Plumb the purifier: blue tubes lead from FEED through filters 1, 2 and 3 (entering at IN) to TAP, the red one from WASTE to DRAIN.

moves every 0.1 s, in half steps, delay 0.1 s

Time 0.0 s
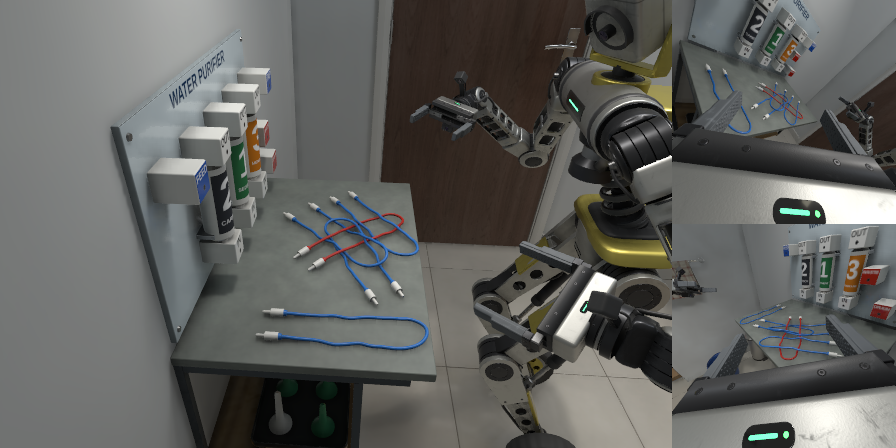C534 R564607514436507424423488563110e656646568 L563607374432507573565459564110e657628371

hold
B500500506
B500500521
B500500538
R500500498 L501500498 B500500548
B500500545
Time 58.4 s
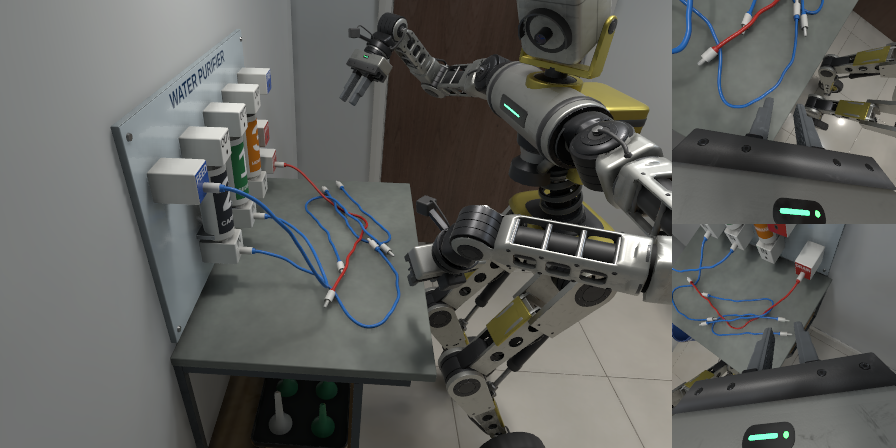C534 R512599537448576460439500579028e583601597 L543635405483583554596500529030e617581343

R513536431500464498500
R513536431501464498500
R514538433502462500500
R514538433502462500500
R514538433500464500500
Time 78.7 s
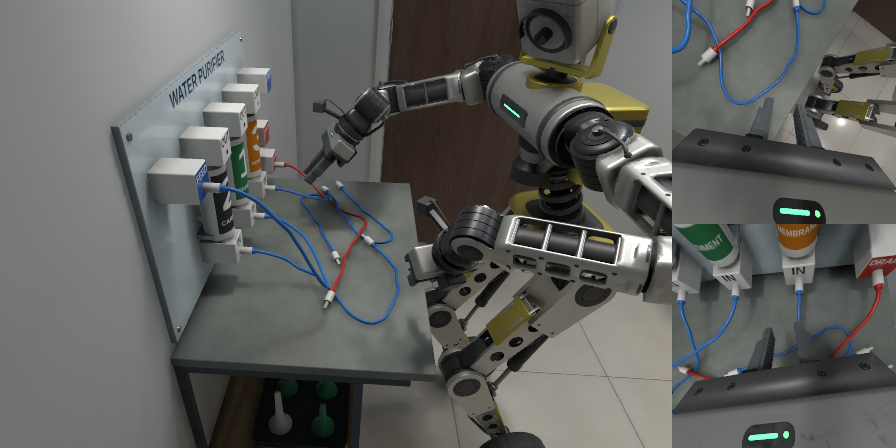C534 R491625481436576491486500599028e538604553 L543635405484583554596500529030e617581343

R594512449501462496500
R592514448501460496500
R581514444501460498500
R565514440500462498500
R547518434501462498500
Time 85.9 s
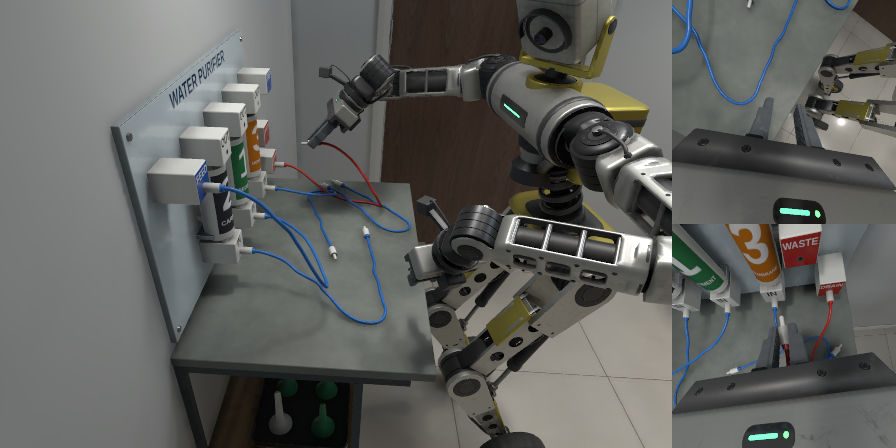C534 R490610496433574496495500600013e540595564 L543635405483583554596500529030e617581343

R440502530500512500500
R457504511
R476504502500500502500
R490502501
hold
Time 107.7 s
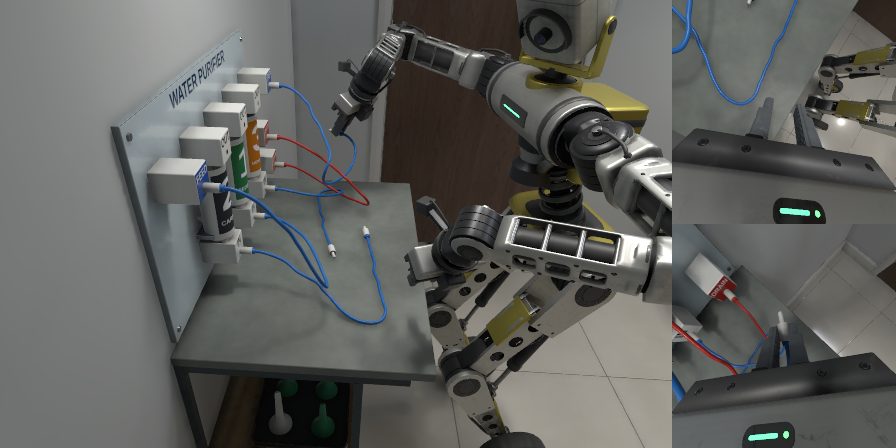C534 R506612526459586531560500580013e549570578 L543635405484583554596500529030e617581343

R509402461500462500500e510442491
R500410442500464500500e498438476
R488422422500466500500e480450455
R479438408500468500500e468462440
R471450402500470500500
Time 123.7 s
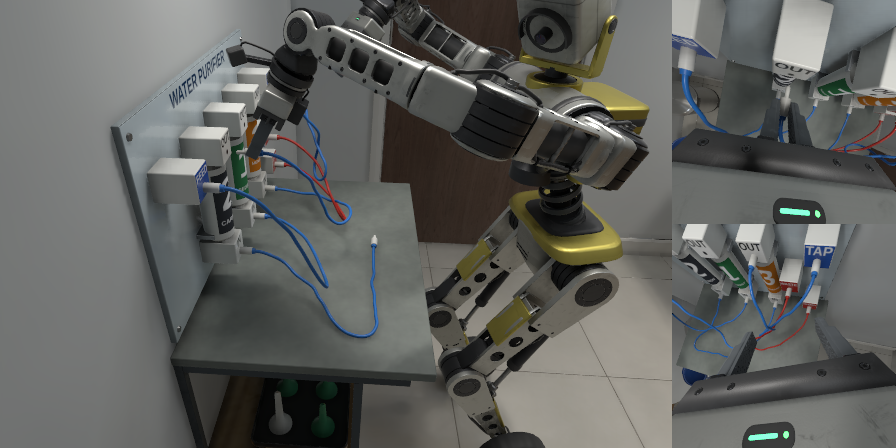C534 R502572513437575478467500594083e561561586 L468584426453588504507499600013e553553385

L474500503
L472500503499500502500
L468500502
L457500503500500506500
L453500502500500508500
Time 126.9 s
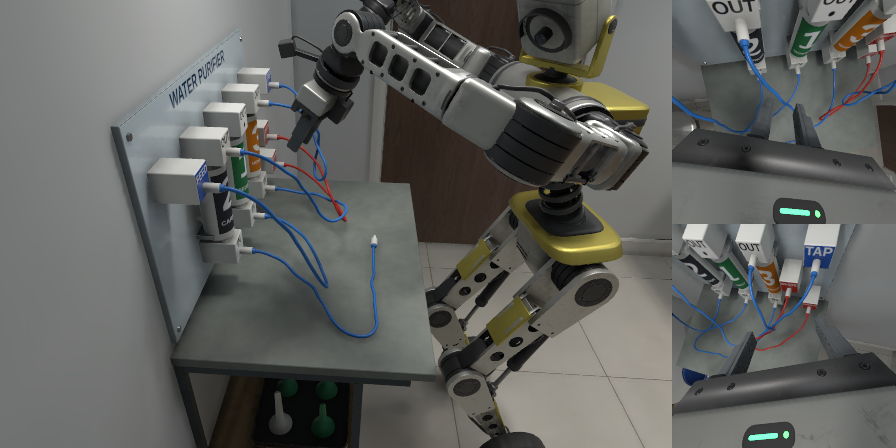C534 R502572513437574478467500594083e561561586 L489585434456587523546500589028e562556371

L540562521502540501500
L538562519500538502500
L538564519500538502500
L540564519502538501500
L540564519502538500500e509532485
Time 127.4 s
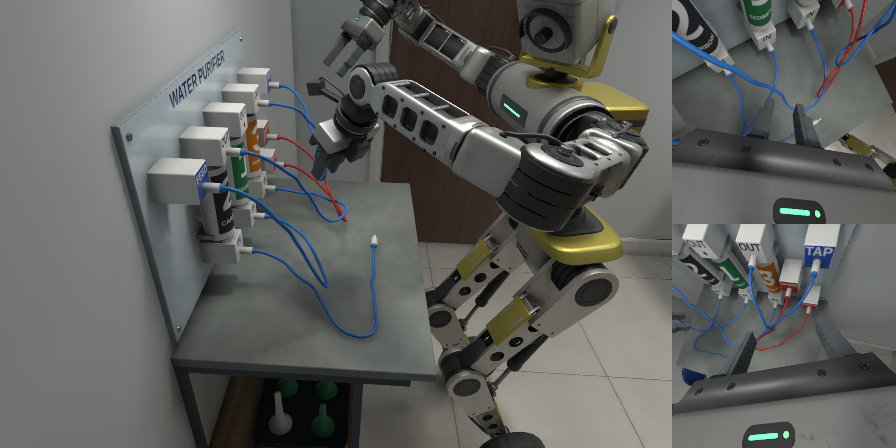C534 R502572513437574478467500594083e561561586 L499599439464586537572500569028e565566364

L540562519502538500500e507532488
L540562519502538501500e506534490
L542564518502540501500e504534493
L541564516502540500500
L541564516502538500500
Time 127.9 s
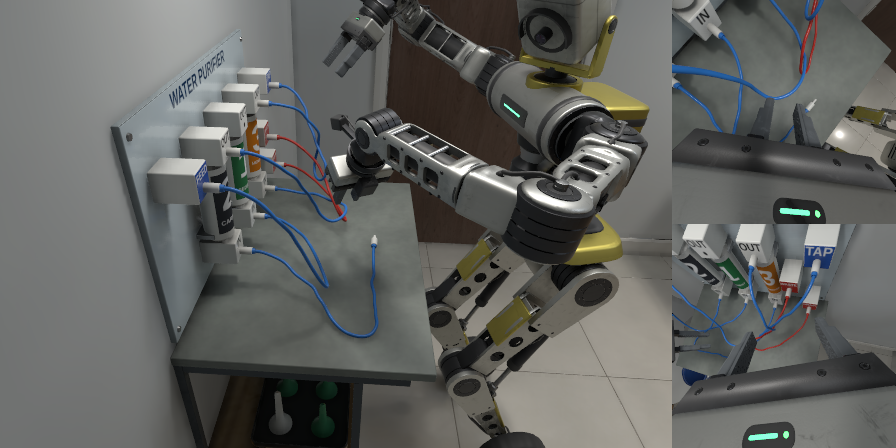C534 R502572513437574478467500594083e561561586 L511618445481584550593500536028e567575361

L541564516502538501500
L541562516502538501500
L539560515502538500500
L534552512502532500500
L527542510502526500500
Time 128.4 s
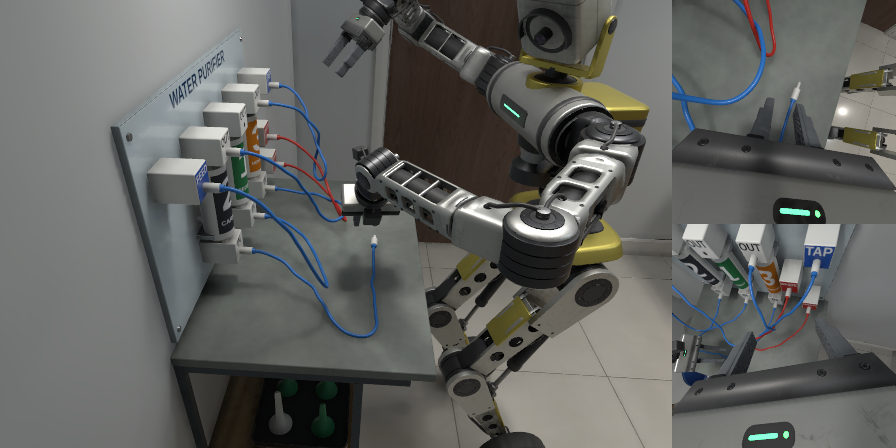C534 R502572513437574478467500594083e561561586 L522635449499583555600500501028e566585362

L518526508502516500500
L509514504500508500500
L504506501500504500500
hold
hold
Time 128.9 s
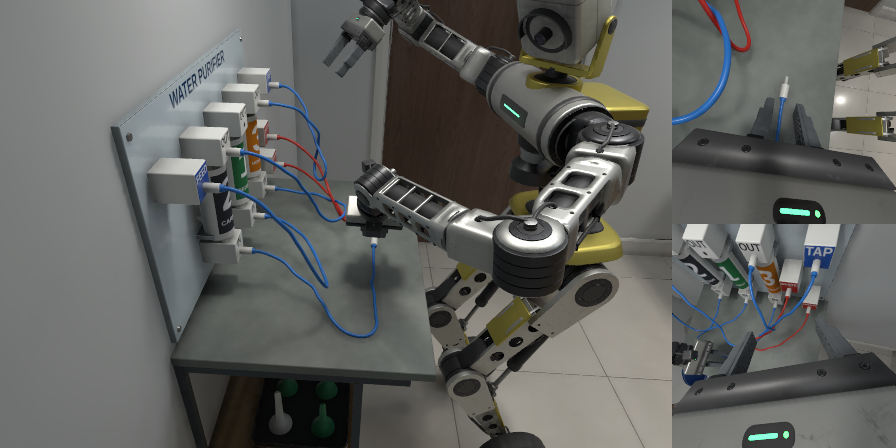C534 R502572513437574478467500594083e561561586 L526642451507583556599500487028e565589363

hold
hold
L502520514
L504542530500498500500
R500500500 L505552536
L504550532e481518523
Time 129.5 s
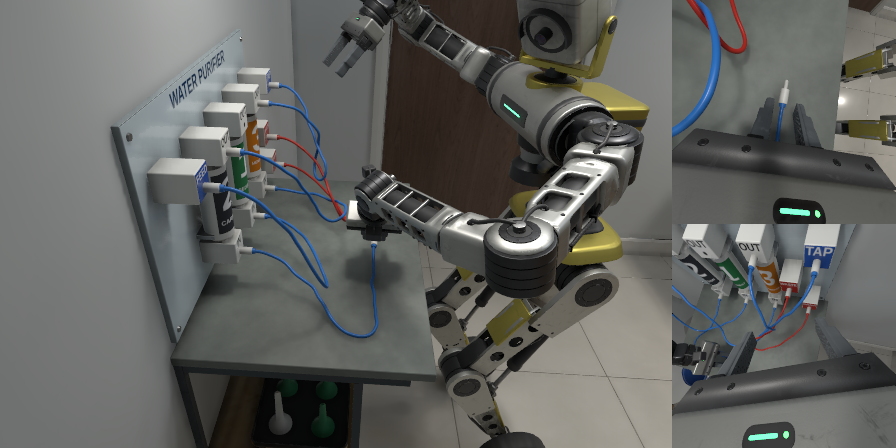C534 R502572513437574478467500594083e561561586 L527648455507583556599500487028e564591365

L504536524
L502520514
L501508506
hold
L500500500
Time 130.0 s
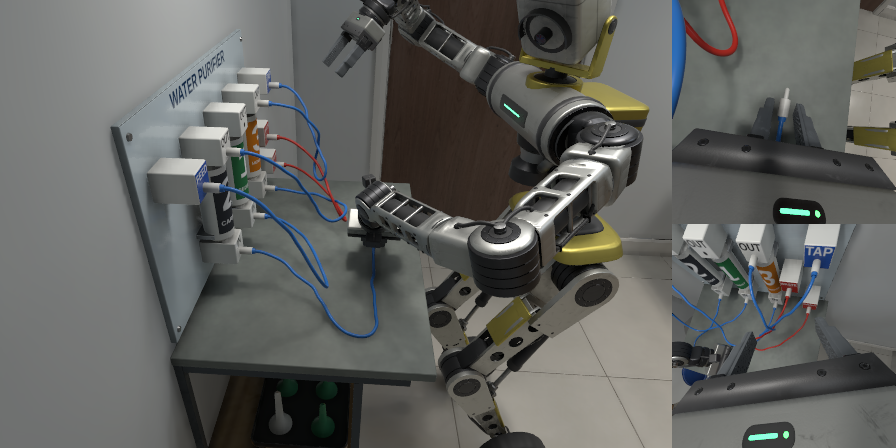C534 R502572513437574478467500594083e561561586 L527654459507583556599500488028e561594368

hold
L500500500500500500472
L500500500
hold
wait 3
L499476494500498500500
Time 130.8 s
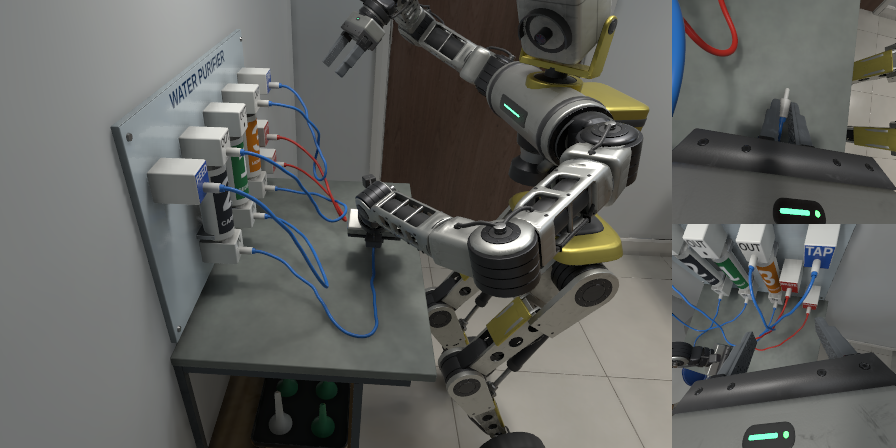C534 R502572513437574478467500594083e561561586 L527654459507583556599500488013e561594368

L499448488500496500500
L498424486500486500500
L499414488500476500500
L500422494500468500500
L500434498500464500500
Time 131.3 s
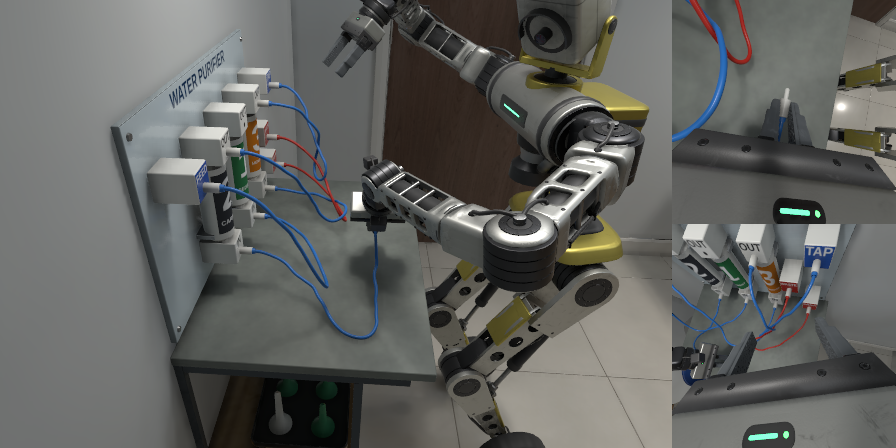C534 R502572513437574478467500594083e561561586 L527640457501583556600500498013e563587364

L492442502500464500500
L486444502500462500500e502460500
L478448502500462498500
L471450501500462498500
L465452501500462500500
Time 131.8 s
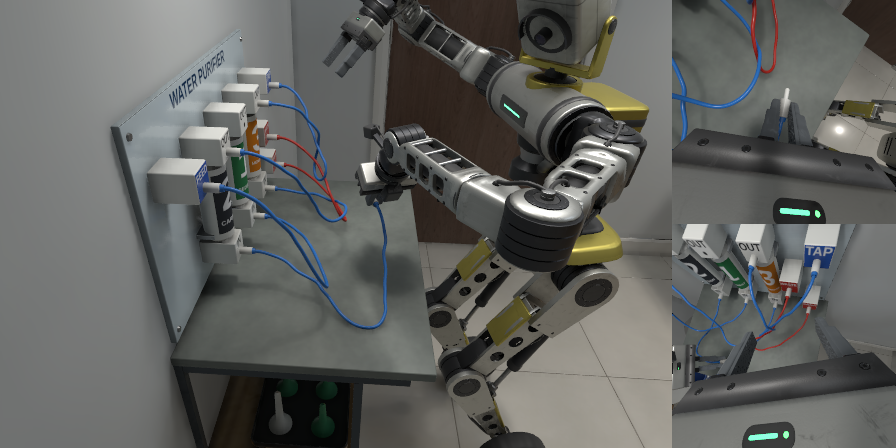C534 R502572513437574478467500594083e561561586 L524624457482583553595500532013e565577362

L461454502500462500500
L459454502500462500500
L457454501500462500500
L457454501500462502500
L456456499500462500500
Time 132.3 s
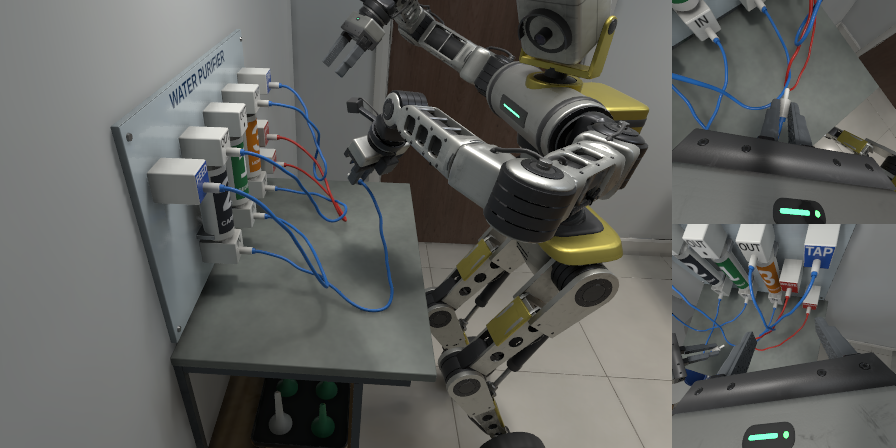C534 R502572513437574478467500594083e561561586 L515612457467583545580500559013e562570367

L456456499500462500500
L457454501500462500500e484460533
L457454501500462500500
L458456498500462500500
L458456498500462500500
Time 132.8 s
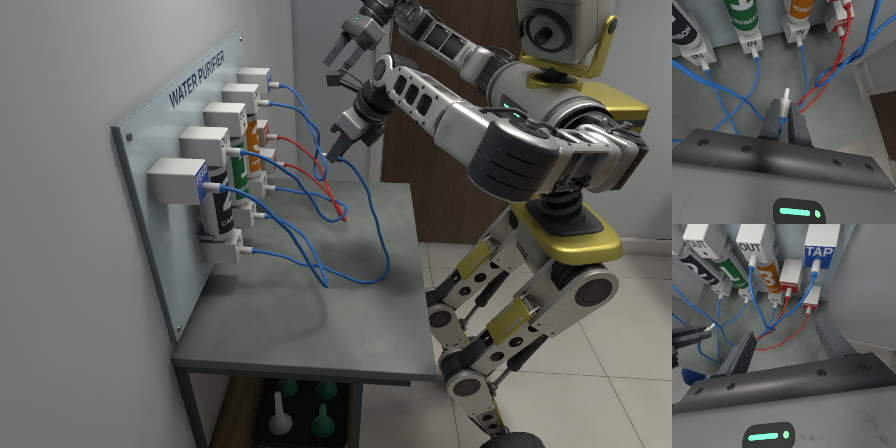C534 R502572513437574478467500594083e561561586 L503600457453583531555500584013e557560375

L458454498500462500500
L459456500500462502500
L459458500500464502500
L461464500498468500500
L465472499498476500500
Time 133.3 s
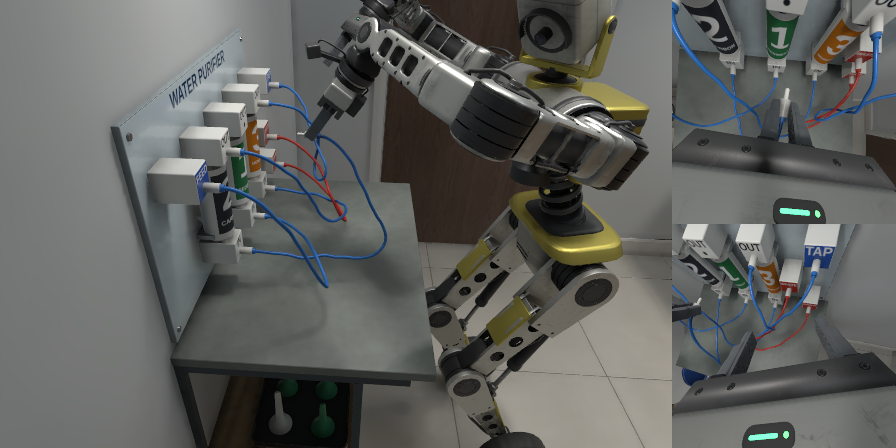C534 R502572513437574478467500594083e561561586 L491587456445583511519499598013e553552386

L473486499500486500500
L481494499500494500500
hold
L496500501
hold
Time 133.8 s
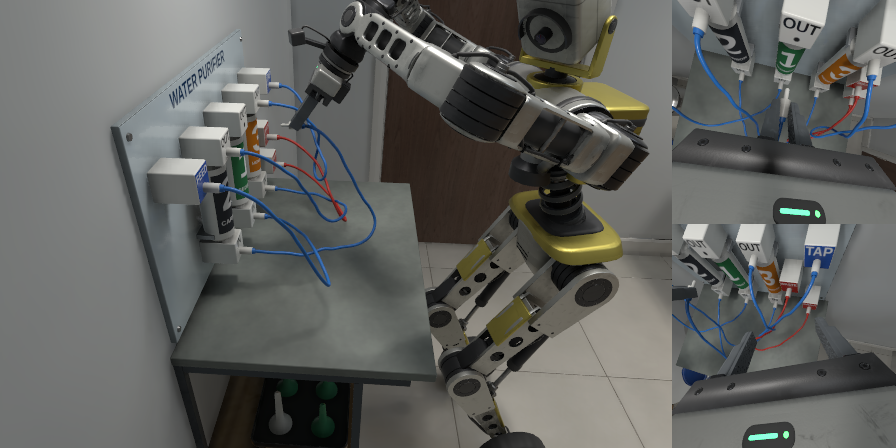C534 R502572513437574478467500594083e561561586 L485583456444583504507500600013e551550393

hold
hold
hold
hold
hold
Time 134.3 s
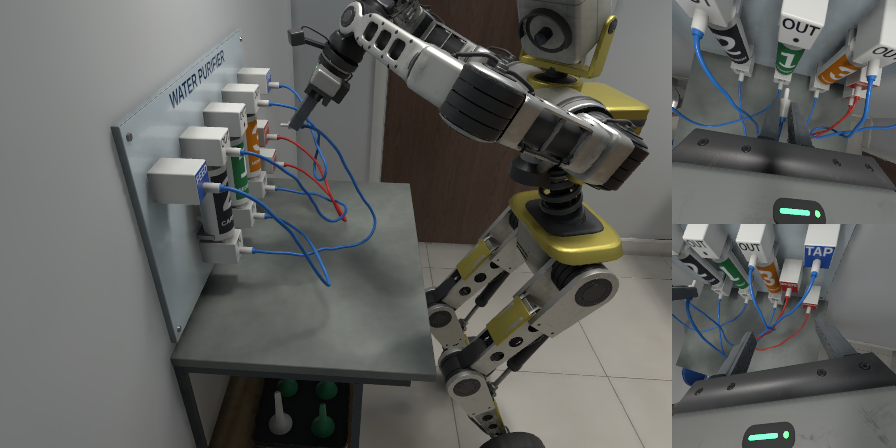C534 R502572513437574478467500594083e561561586 L484583456444583504507500600013e551550393

hold
L476500502
L451500502
L441504505
L443502504
L453500502
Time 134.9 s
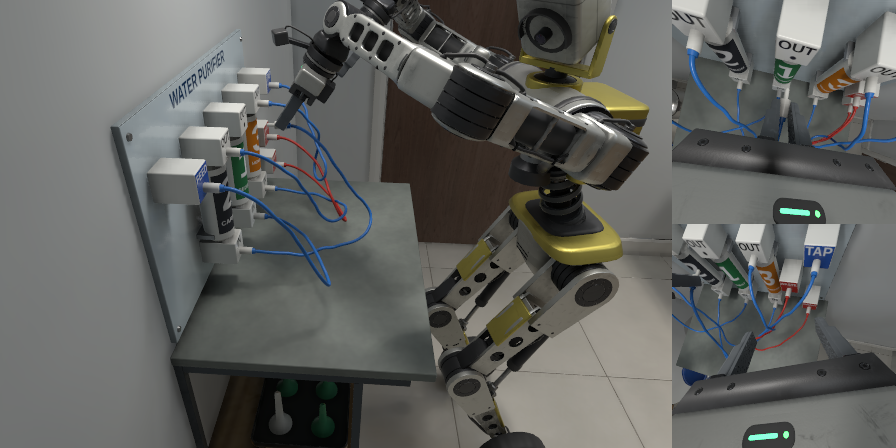C534 R502572513437574478467500594083e561561586 L476584457445583504507500600013e549551398

L465500501
L471500501
L474500503
L472500503500500502500
L468500502
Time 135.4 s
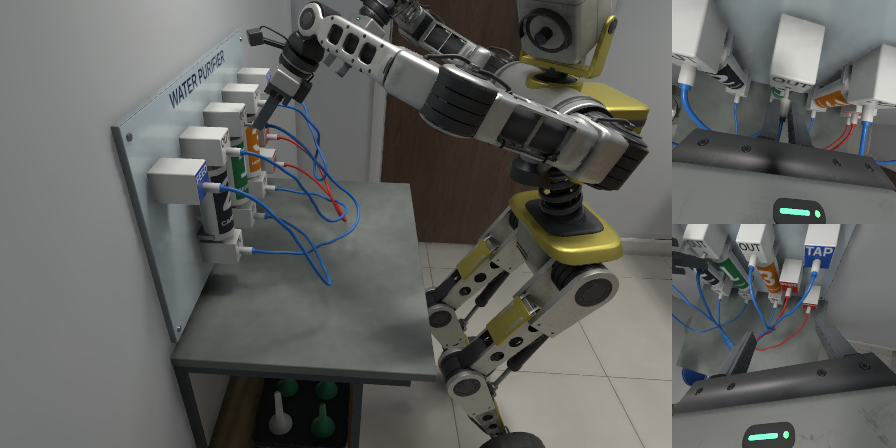C534 R502572513437574478467500594083e561561586 L466584457444583504507500600013e546553405

L459498502501500506500
L455498503500500508500
L462498504
hold
L468500502503500512500
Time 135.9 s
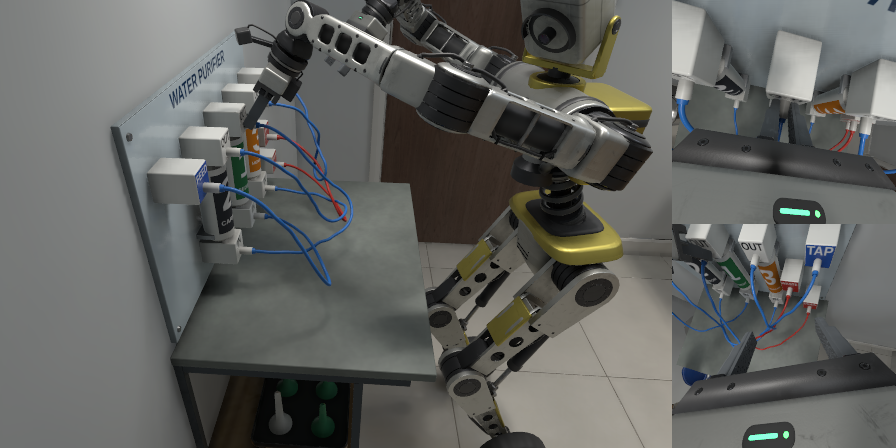C534 R503571513436574478467500594083e561561586 L462583458445584503507501600013e545555411

hold
hold
L486502502504500507500
L504502499503500503500
L508502500
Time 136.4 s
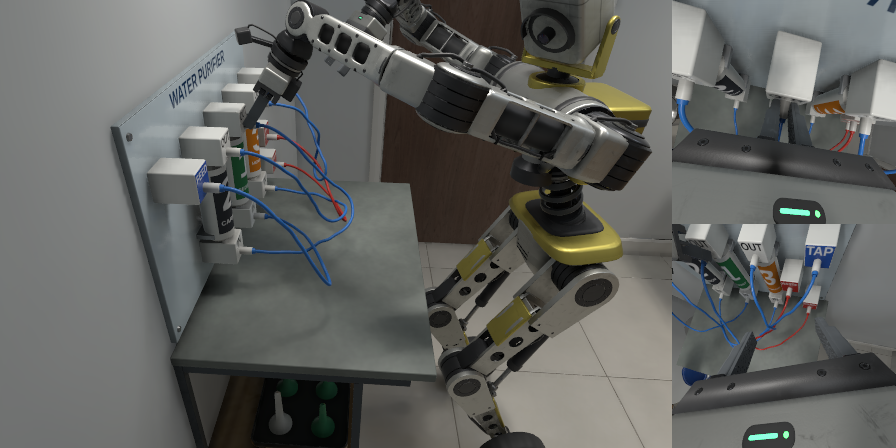C534 R503571513437574478467500594083e561561586 L462583458445583503507500600013e545554410

hold
hold
hold
L506502500500500498515
hold
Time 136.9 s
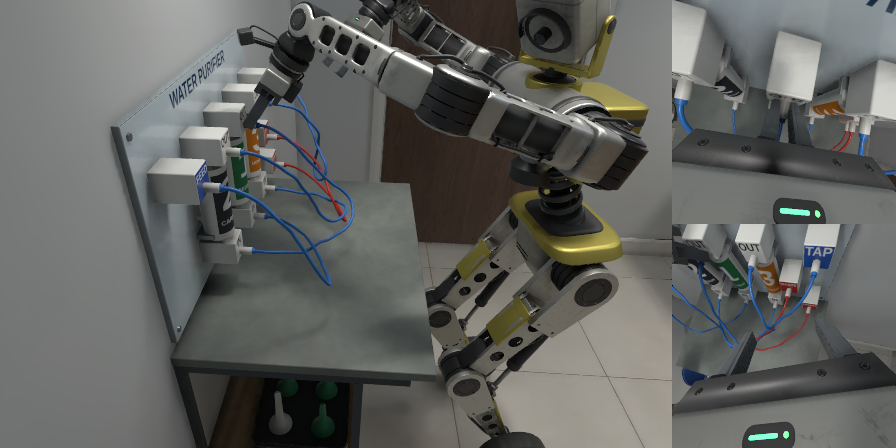C534 R502572513437574478467500594083e561561586 L462584458443582504507500600013e545554408

hold
hold
hold
hold
L515480500
L532462498
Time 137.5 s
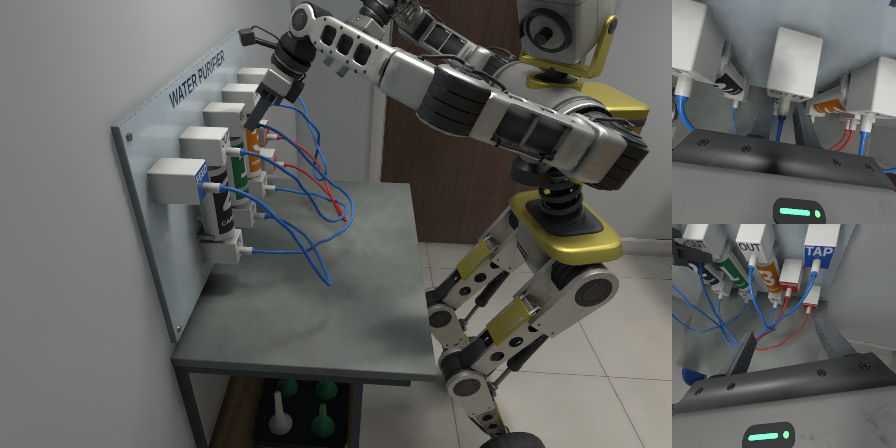C534 R502572513437574478467500594083e561561586 L463584457444583504507500600028e546554407

L553448489
L569448480
L580464467e534470431
L586486455e539480420
L586502447
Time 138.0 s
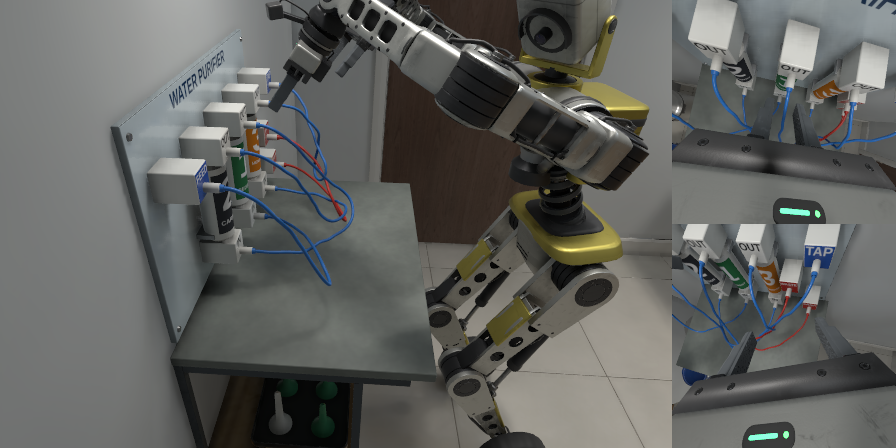C534 R502572513437574478467500594083e561561586 L478572454444583504507500600028e551547396

L582508448500500498540
L570506457500500498540
L554506468500500498540
L534504479500500498518
L517504487
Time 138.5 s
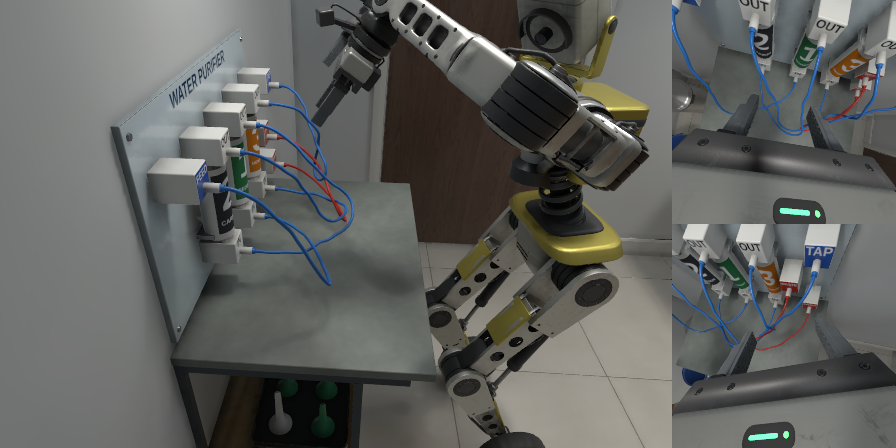C534 R502572513437574478467500594083e561561586 L497573442444583504507500600068e561546378

L507502496
hold
L500500500
hold
hold
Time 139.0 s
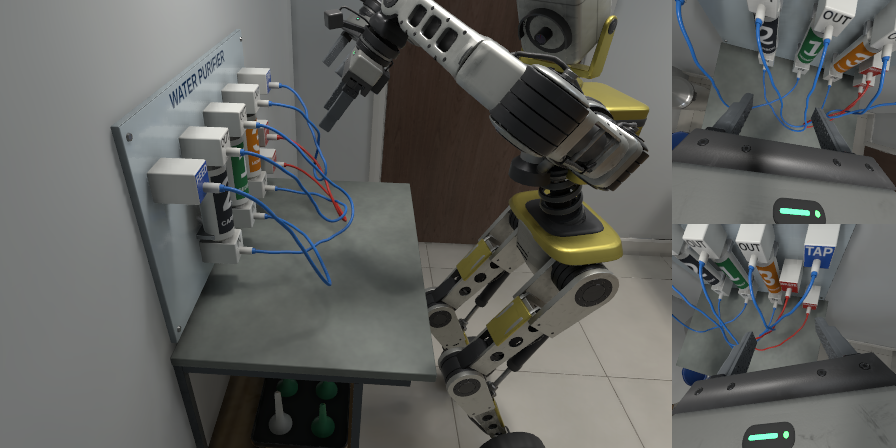C534 R502572513437574478467500594083e561561586 L500574440444583504507500600082e563547376

hold
hold
hold
hold
hold
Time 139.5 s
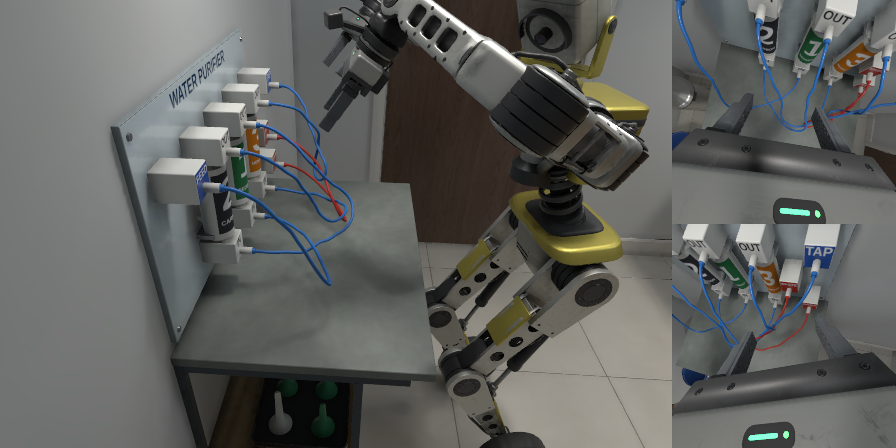C534 R502572513437574478467500594083e561561586 L500574440444583504507500600082e563547376

done
